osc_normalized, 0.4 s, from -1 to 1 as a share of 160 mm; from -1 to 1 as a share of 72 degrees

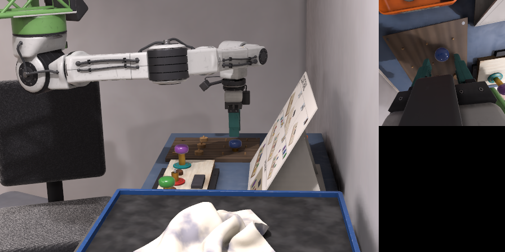R 838 -156 78, 0 0 -100, -62 -78 0, 54. Base. Camera -185 -1632 572, 49 83 -26, 86 -51 -3

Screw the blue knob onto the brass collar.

[0.007, -0.004, -0.214, 0.000, 0.000, 0.000, -0.14, 0.000, 0.000, 0.000]
